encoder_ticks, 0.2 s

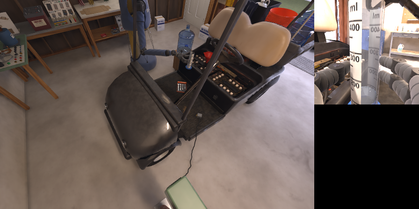R joints 6 26 18 94 7 -21 110, 865 -781 748, 87 -49 0, -49 -87 0, 50, tips 0 -39 176, 15 33 178, -15 34 178. Torso joints 515. Base. Camera 685 -2346 1822, -10 58 -81, 99 16 0
2113,2346,2258,3122,2124,1806,3305,50,0,-39,176,15,33,178,-15,34,178,515,0,0,2048

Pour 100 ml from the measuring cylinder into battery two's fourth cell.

2146,2344,2232,3119,2102,1794,3304,35,0,-12,168,15,10,171,-15,9,170,515,0,0,2048
